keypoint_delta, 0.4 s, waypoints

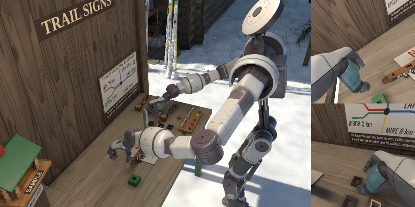R -62 1294 1762, -21 87 -45, -91 0 42, 36, tips 21 19 153, 21 97 155, 8 54 93. L -234 1192 1219, -1 100 0, 90 1 -43, 62, tips 22 -16 153, 29 -98 154, 6 -99 155. Base. Camera 1347, -2 56 83, 100 3 0

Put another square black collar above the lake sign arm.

R494534483497500503505500500t500500500i500500500m500500500 L500500500503500498495500501t500500500i500500500m500500500 B500500500
